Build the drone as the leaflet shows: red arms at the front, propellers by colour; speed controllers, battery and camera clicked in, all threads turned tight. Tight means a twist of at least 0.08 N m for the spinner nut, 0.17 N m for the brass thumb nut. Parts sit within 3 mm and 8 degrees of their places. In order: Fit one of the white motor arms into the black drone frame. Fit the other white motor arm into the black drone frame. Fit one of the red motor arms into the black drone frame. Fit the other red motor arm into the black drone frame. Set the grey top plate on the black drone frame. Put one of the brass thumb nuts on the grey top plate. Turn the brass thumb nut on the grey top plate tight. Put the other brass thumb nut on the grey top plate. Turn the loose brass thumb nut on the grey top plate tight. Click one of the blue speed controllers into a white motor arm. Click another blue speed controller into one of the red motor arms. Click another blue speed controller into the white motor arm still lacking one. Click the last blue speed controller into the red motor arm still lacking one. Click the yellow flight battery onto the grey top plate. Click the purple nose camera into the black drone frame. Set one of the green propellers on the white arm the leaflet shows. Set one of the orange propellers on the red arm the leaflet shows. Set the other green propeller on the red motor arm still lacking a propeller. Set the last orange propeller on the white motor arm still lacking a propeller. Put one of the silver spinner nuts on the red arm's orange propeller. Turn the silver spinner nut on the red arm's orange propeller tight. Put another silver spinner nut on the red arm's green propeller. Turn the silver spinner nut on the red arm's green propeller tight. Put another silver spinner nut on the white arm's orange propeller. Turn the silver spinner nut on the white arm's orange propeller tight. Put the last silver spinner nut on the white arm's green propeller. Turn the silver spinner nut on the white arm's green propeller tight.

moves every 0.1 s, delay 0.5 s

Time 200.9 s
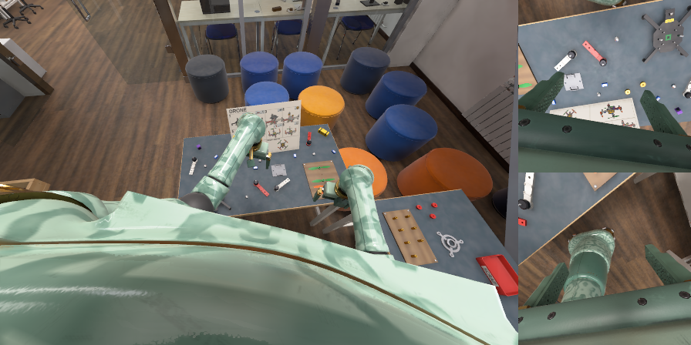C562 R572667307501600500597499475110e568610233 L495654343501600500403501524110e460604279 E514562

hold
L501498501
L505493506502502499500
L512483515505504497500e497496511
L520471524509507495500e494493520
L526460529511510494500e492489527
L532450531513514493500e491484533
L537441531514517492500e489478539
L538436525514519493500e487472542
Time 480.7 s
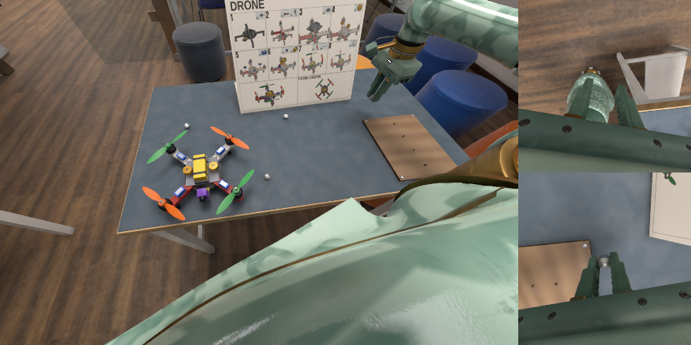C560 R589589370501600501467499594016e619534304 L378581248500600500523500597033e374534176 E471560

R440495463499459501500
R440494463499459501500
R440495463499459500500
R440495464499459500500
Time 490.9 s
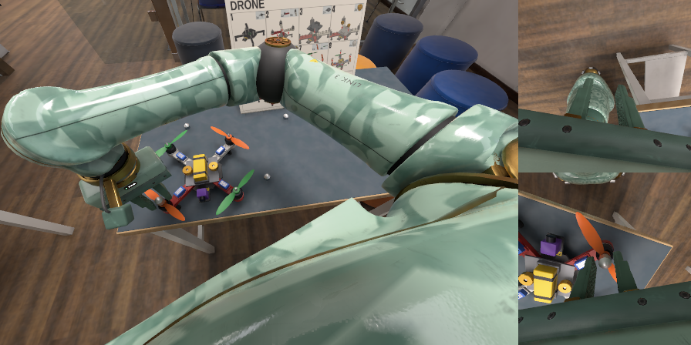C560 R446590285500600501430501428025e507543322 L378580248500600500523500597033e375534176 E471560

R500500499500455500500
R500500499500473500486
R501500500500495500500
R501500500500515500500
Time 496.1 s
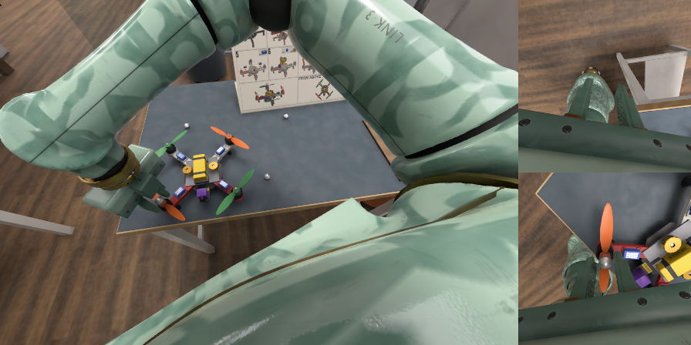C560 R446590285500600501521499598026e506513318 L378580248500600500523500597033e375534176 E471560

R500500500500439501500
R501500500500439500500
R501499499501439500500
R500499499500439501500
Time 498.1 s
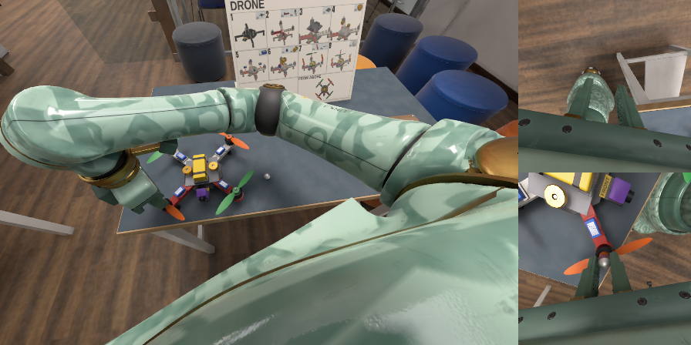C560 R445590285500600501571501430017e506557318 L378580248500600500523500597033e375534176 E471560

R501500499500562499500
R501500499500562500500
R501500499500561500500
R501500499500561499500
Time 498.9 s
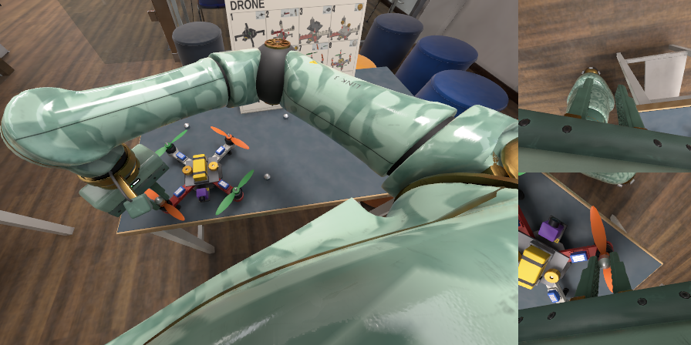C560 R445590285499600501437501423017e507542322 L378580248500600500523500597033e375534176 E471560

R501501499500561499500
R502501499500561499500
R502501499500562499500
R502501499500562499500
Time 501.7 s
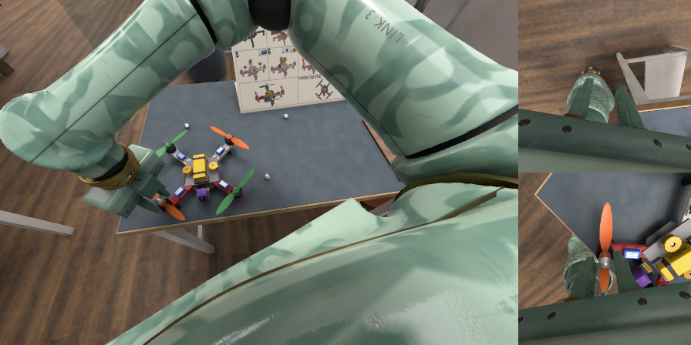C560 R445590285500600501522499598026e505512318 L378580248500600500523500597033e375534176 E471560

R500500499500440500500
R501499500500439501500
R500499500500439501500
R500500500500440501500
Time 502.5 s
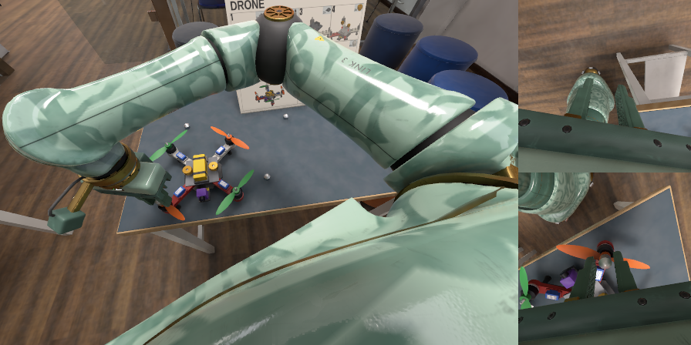C560 R446590285500600501400500501026e507533323 L378580248500600500523500597033e375534176 E471560

R500500499500486501500
R500500499500495500500
hold
hold
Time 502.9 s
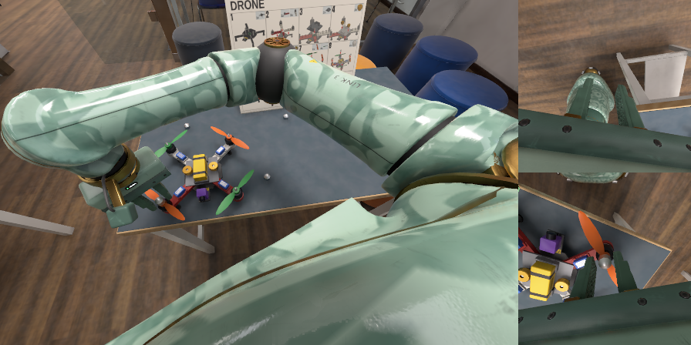C560 R446590285500600502433501426026e507541322 L378580248500600500523500597033e375534176 E471560

hold
R501499500
hold
R502499500
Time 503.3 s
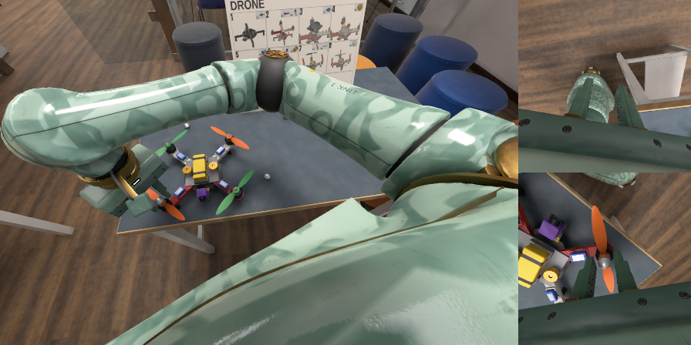C560 R445590285500600501448501414026e507545322 L378580248500600500523500597033e375534176 E471560

hold
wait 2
R500499499500509500486
R500499499500520500500
R500499500500536500500
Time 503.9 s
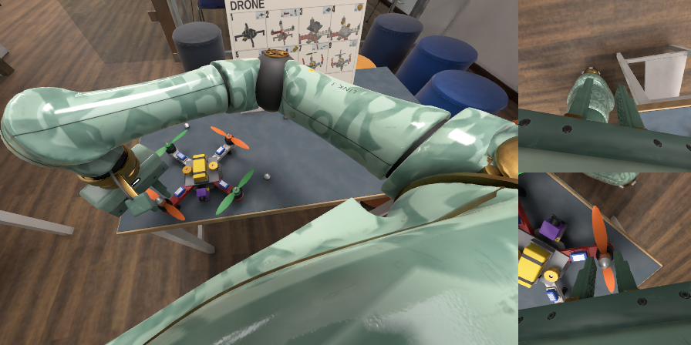C560 R446590285500600501448501414026e507545322 L378580248500600500523500597033e375534176 E471560

R501499500500549500500
R501499500501556500494
R501499500501554500500e500481501
R501499500500542500500
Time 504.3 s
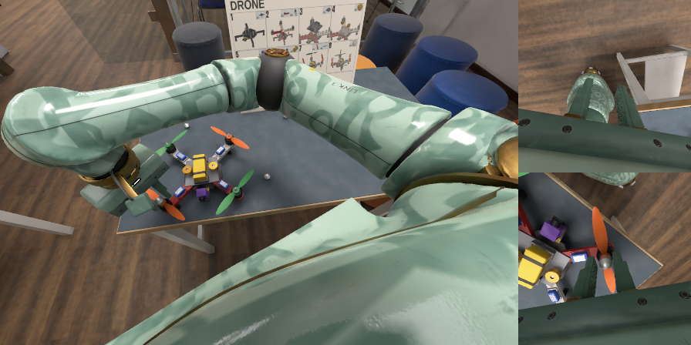C560 R446590285500600501444501417016e507544322 L378580248500600500523500597033e375534176 E471560

R501499500500528500500
R501499501500521499500
R502499501500518499500
R502499501500518500500
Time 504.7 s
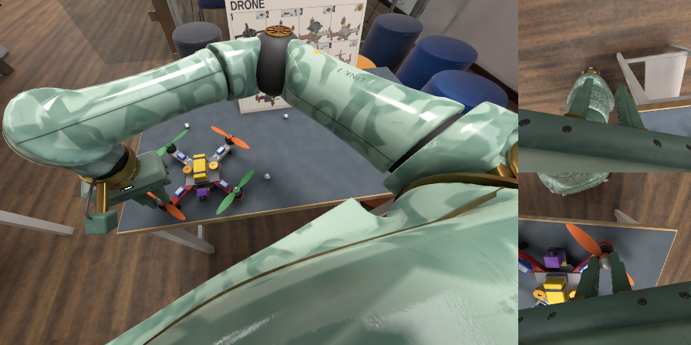C560 R446590285500600501406500467017e507537323 L378580248500600500523500597033e375534176 E471560

R501500500501521500500
R501500500501534499500
R501500500500548499500
R501500500500555500500
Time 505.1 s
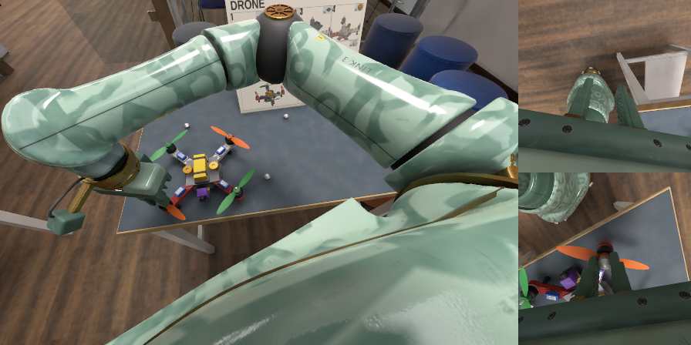C560 R446590285500600501401500515016e507532323 L378580248500600500523500597033e375534176 E471560

R502500500500557499500
R502500500500557499500
R502500499500557499500
R502500499500557499500
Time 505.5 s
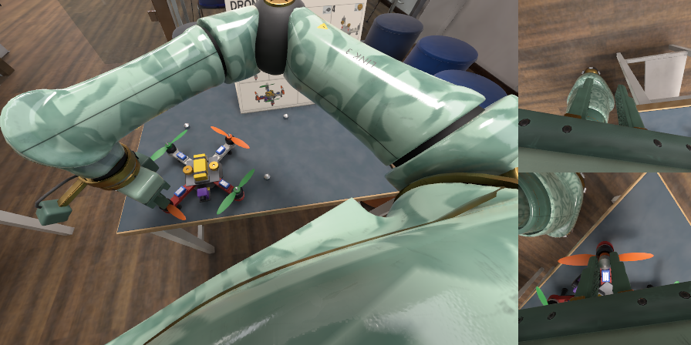C560 R446590285500600502413499549017e507527322 L378580248500600500523500597033e375534176 E471560

R502500499500557499500
R502500498500557499500
R502500498500557499500
R502500498500557499500
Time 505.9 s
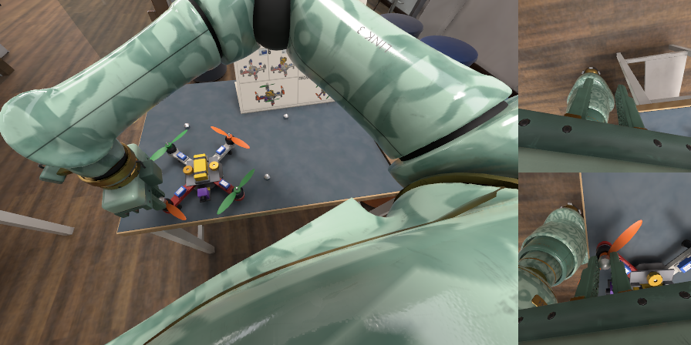C560 R446590285499600501477499597016e506518320 L378580248500600500523500597033e375534176 E471560

R500499499500500500500
hold
hold
hold
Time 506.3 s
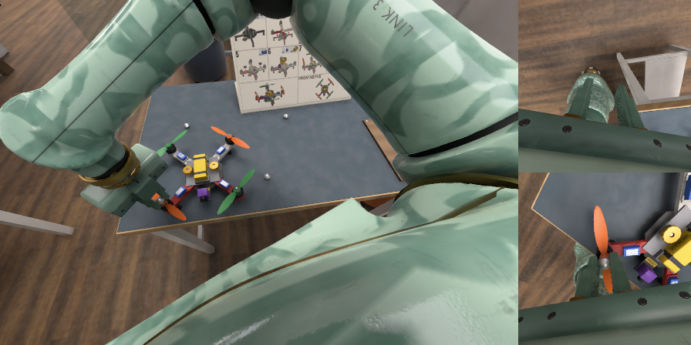C560 R446590285500600501556499583017e505508315 L378580248500600500523500597033e375534176 E471560

hold
R500499500500501500500
R500500500500511500500
R500500500500522500500
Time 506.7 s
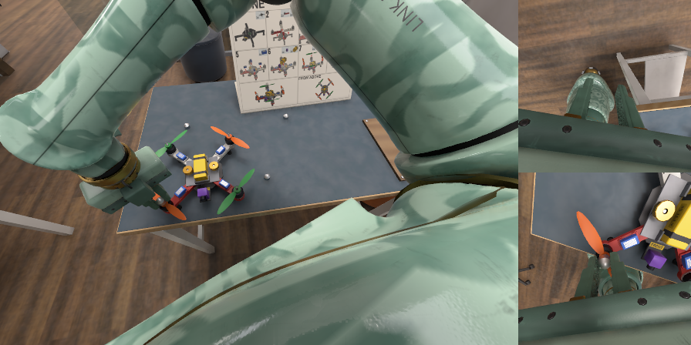C560 R446590285500600501573499568017e505506314 L378580248500600500523500597033e375534176 E471560

R500500500500528500500
R500500500501527500500
R501500499501518500500
hold
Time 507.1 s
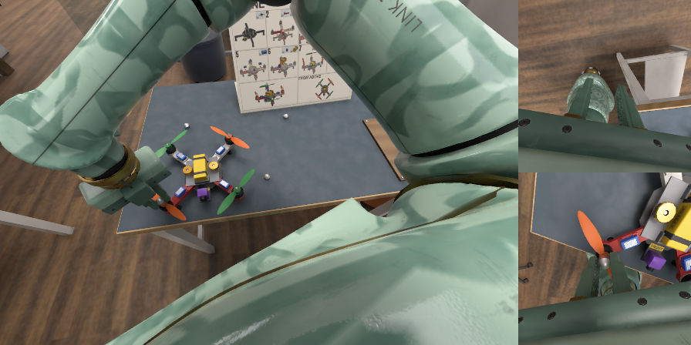C560 R446590285500600501573499568017e505506314 L378580248500600500523500597033e375534176 E471560

hold
hold
R500499499499508500500e501503503
R500499499499516500500
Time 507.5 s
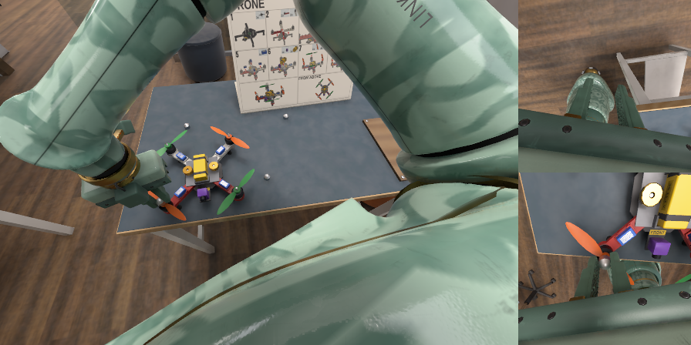C560 R446590286500600501592499540017e504502311 L378580248500600500523500597033e375534176 E471560

R500500499500520500500e500497498
R500500500501520500500
R500500500500513500500
hold
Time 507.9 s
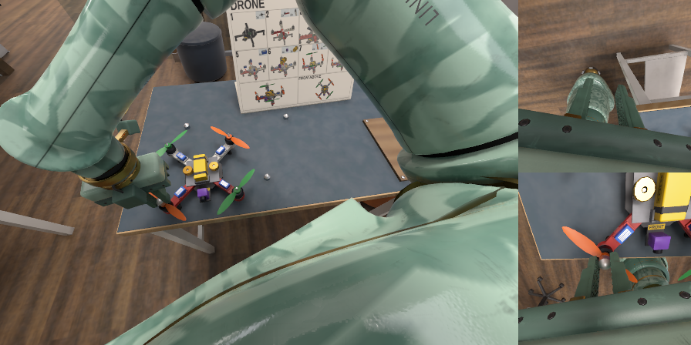C560 R446590285500600502594499534017e504501310 L378580248500600500523500597033e375534176 E471560

hold
R500499500500500500510
R500499500500500500509
hold
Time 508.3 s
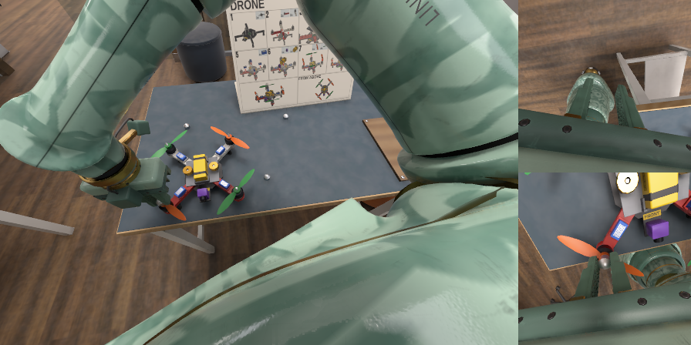C560 R446590286500600502600500509017e504500310 L378580248500600500523500597033e374534176 E471560

R500500500
R500497500 L502498501500499500500
R501484500 L510489505500494500500
R505469502 L522481512500488500500
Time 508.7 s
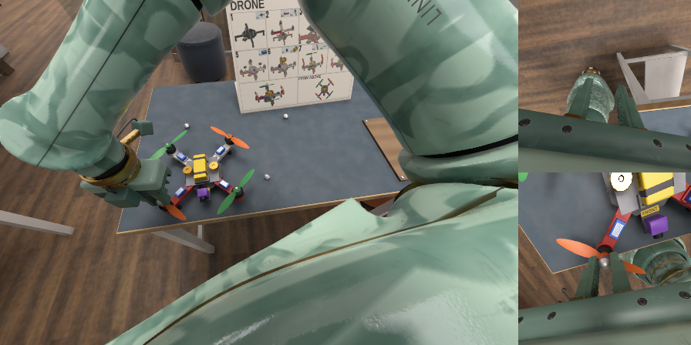C560 R446590286500600501600500505018e504500310 L378580248500600500523500597033e375534176 E471560

R519462512 L539481522500478500500
R534464525500499500500 L552487530500470500500
R546475535 L559494534500466500500
R552487539500499500500 L560497535500465500500
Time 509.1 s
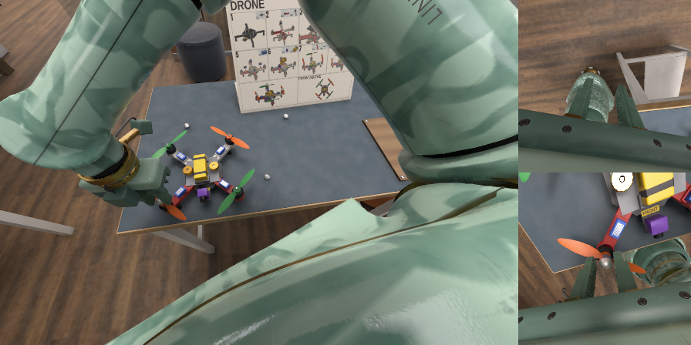C560 R446589286500600501600500505026e504500310 L379580249500600500521500598033e375534176 E471560

R555495540500499500500 L560499534500465499500
R556499540 L560500534500465499500
R555500540500499499500 L560500534500465499500
R555500541501498499500 L561499535500465499500
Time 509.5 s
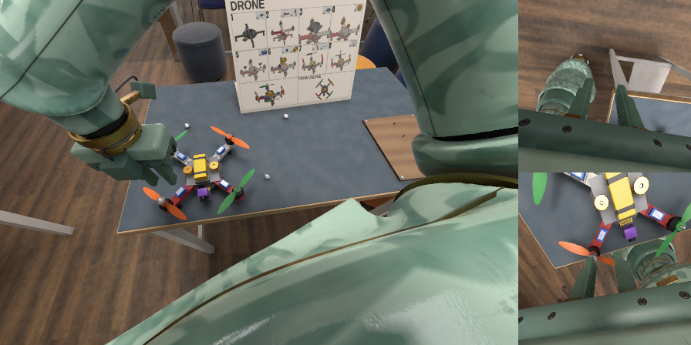C560 R455574292500600501600500506026e515491313 L396573258500600500487500599033e371536190 E471560

R556501541 L561499535501465499500
R556501541500499499500 L560500535501465500500
R556500541500499499500 L561501535501464499500
R555501541e561530498 L561502535501465499500e546485552
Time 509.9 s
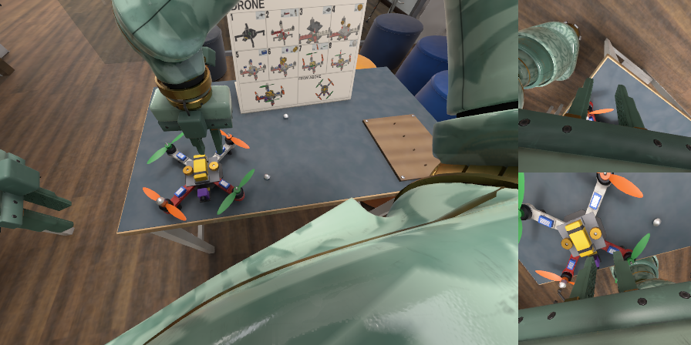C560 R478572309499600501600501507026e540489323 L421573273500600499441501581033e371532217 E471560

R555501540501498499500e557534494 L558506534501466499500e548492545
R555503540e552536491 L554511532501468499500
R553506539e545533488 L540518524501476499500
R549511536500499499500 L524521514501486499500
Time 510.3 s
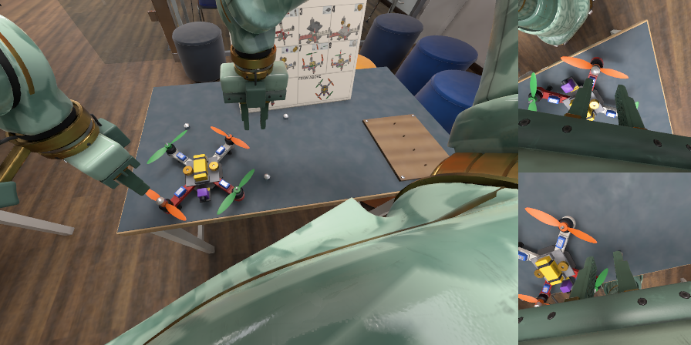C560 R501572326499600501600501509026e567494327 L446573287499600499409500542033e383523245 E471560

R537516528 L511515507501493498500
R524519517
R512514508
hold
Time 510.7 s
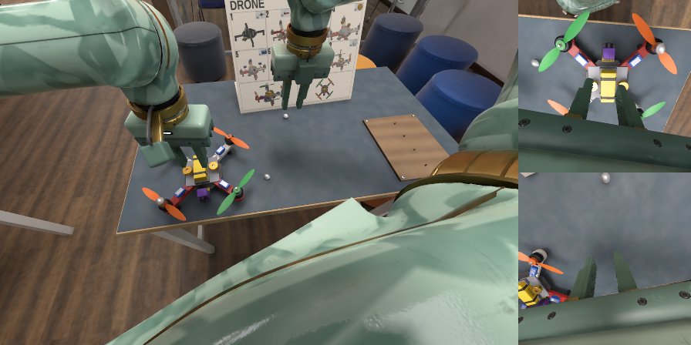C560 R523572343499600501599501511026e591507324 L469576300499600499400499497033e404517265 E471560

R501500500
hold
hold
hold
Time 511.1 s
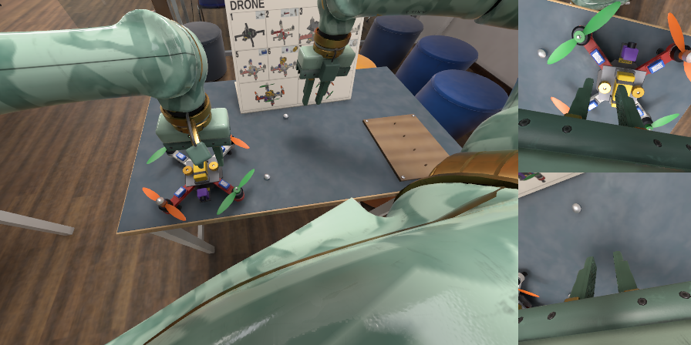C560 R537579353500600501599500512026e602517321 L474581303500600499401500487033e410520270 E471560

R499500499
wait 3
B500500496
B499500483
B498501466
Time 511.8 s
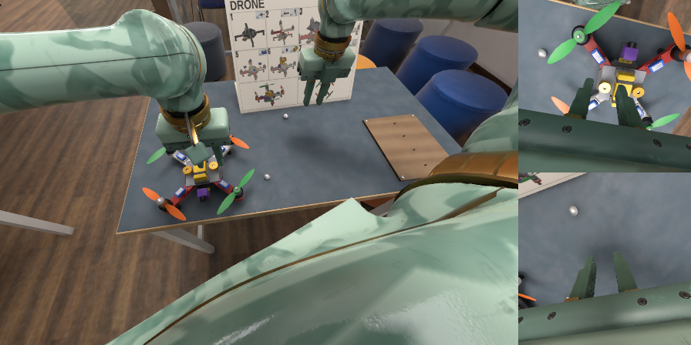C560 R538580353500600501599500512026e602518321 L474581303501600499401501488033e409520269 E471560

B497501450
B496501439
B496501433
B496501433
B496501438
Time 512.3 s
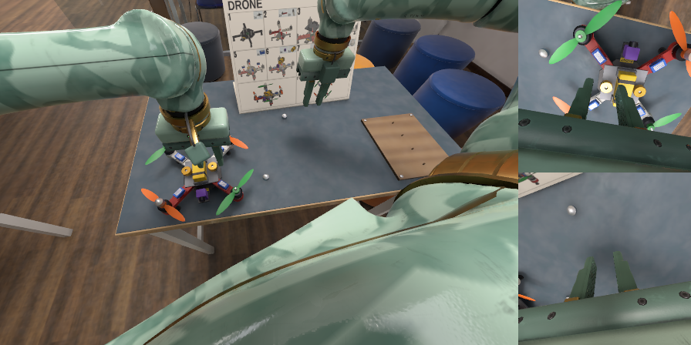C560 R538580353500600501599500512026e602518321 L474582303501600499401501487033e410520269 E471560

B497501448
B498501463
B499500481
hold
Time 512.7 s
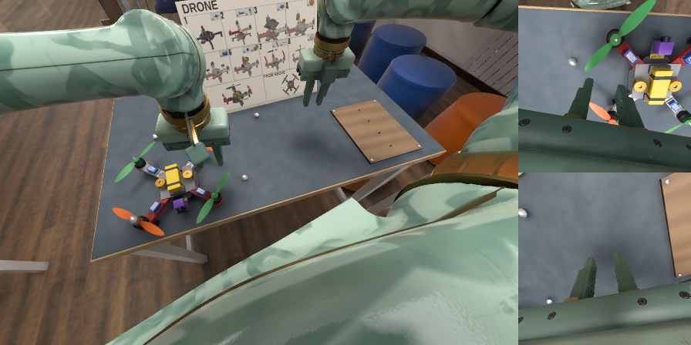C560 R537580353500600501599500512026e602518321 L474581303501600499401501488033e409520269 E471560

hold
hold
L500500499
hold
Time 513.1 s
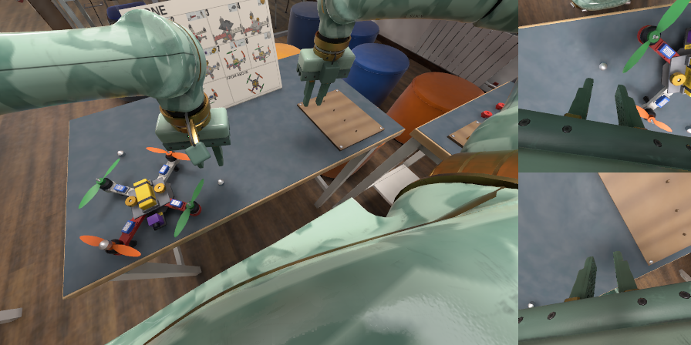C560 R537580353500600501599500512026e602518321 L474581303501600499401500488033e409520270 E471560

hold
L499510499
L499521499
L499530499
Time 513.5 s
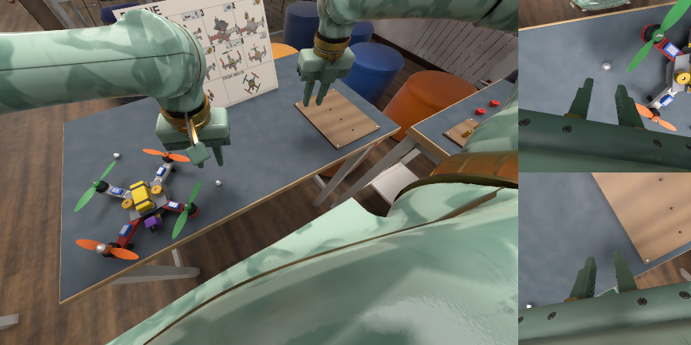C560 R537580353500600501599500512026e602518321 L474582303501600499401501488033e409520269 E471560

L498533499
L499532499
L499530499
L500525499
L500520500
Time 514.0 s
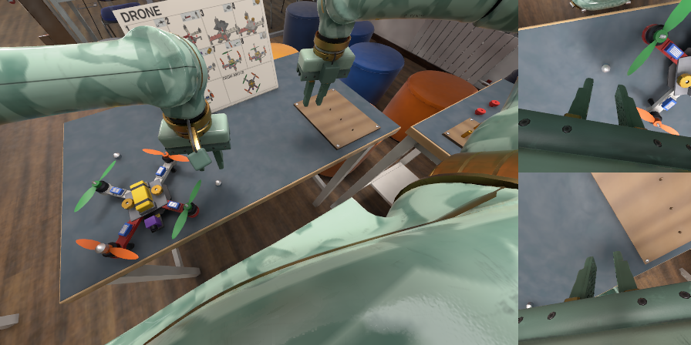C560 R537580353500600501599500512026e602518321 L473586303501600499401501487033e409523270 E471560

L500514500
L500510499e499511499
L500505499
hold
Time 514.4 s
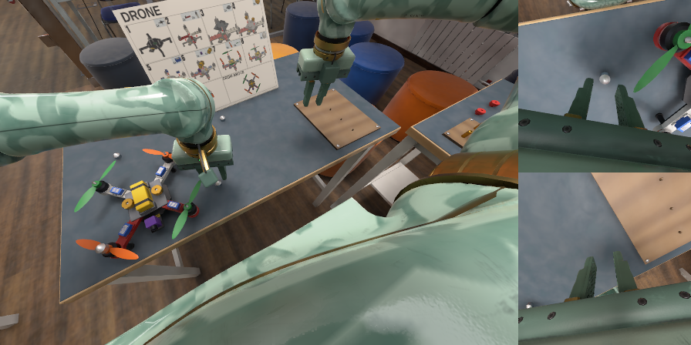C560 R537580353500600501599500512026e602518321 L473600303501600499401501487033e409532270 E471560

hold
L500499499500501500475
hold
hold
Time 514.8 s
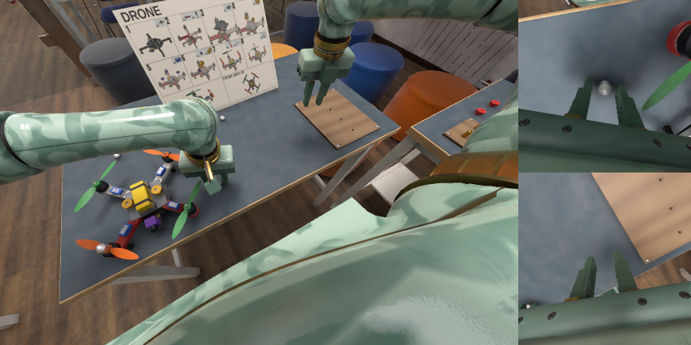C560 R537580353500600501599500512026e602518321 L473607303501600499401501488033e409538270 E471560

hold
L500497500
L500484500500499500500
L500469499500498500500
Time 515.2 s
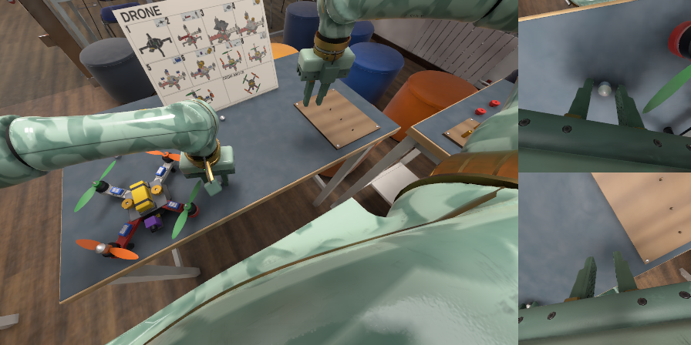C560 R537580353500600501599500512026e602518321 L473607303501600499401501488024e409538270 E471560

L500456498500496500500
L498450496500494500500
L496450492500493500500
L494451488500493500500e493463488
